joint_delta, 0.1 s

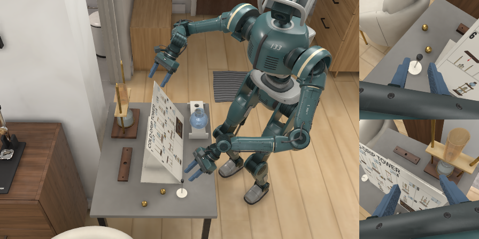R joints 52 52 -40 117 -132 87 41, 532 -250 328, 64 5 -77, 9 -100 0, 76. L joints 52 31 -64 78 -147 48 36, 653 158 139, 69 -17 -71, -25 -97 0, 36. Torso joints 420. Base. Camera 1233 812 1450, -42 -53 -74, -80 61 2

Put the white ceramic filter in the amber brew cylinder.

L505471495441505472481500 B500500500
